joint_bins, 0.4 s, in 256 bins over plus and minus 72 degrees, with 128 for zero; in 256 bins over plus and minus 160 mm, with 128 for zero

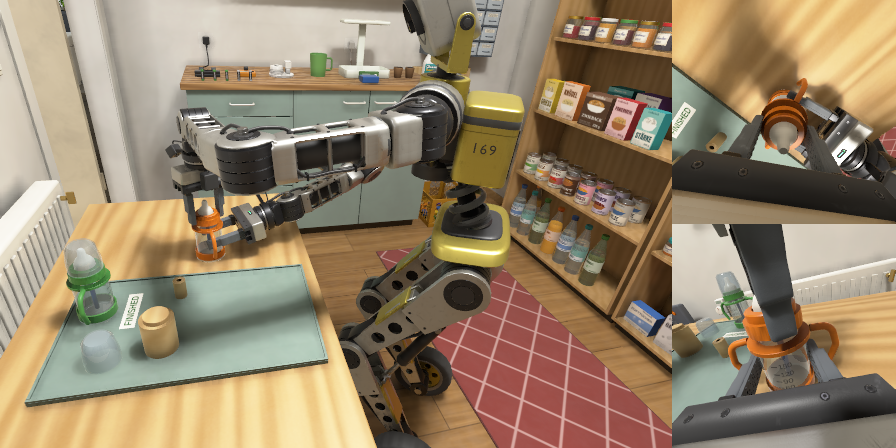R joints 38 -7 -74 65 -42 -20 -101, 493 241 772, 66 73 -17, 74 -67 0, 59. L joints 83 46 -88 88 -95 87 -164, 494 242 830, -1 0 -100, -45 -89 0, 57. Torso joints 329. Base. Camera -34 924 1279, 26 -83 -49, -94 -33 6

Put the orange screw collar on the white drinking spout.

128 128 128 128 129 128 128 97 128 128 128 128 128 128 202 162 127 128 128 128
